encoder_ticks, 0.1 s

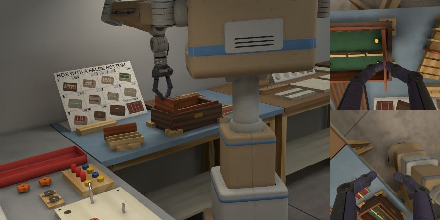R joints 116 35 -115 133 -69 9 15, 291 -236 1073, 0 0 -100, -99 16 0, 34, tips 0 -25 146, 0 25 147. L joints 96 48 -117 123 -68 -9 105, 297 300 972, 0 -1 -100, -52 85 -1, 0, tips 0 8 145, 0 -8 145. Torso joints 632. Base. Camera -1376 326 1381, 96 -2 -27, -4 -100 -7
3369,2441,741,3563,1264,2148,2219,34,0,-25,146,0,25,147,3137,2591,720,3452,1272,1948,3237,0,0,8,145,0,-8,145,632,0,0,2048

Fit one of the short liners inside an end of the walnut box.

3369,2441,741,3563,1264,2148,2218,34,0,-26,147,0,26,147,3125,2595,716,3446,1280,1938,3222,0,0,-19,128,0,30,117,632,0,0,2048
